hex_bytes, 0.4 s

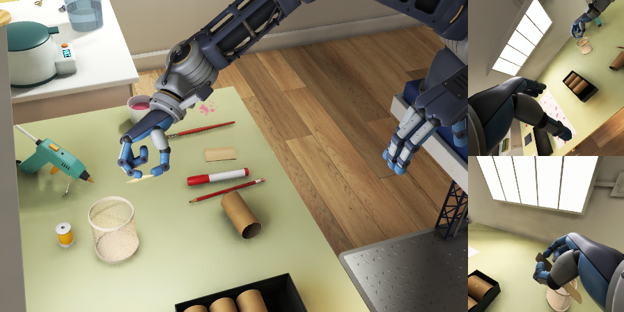R -133 620 652, 14 69 -72, -93 -16 -33, 7, tips 14 25 91, 15 51 92, 5 38 54, -8 35 49. L 248 438 522, 0 100 0, 95 0 33, 81, tips 13 10 103, 18 -89 104, 3 -89 105, -11 -90 102. Camera 828, 1 66 75, 100 -2 0

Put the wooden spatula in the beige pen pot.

8989AD6DB6A9AF1992FFF8008008008008008008008008008008008007FF800800800800800000800800800800800800800800800800800800
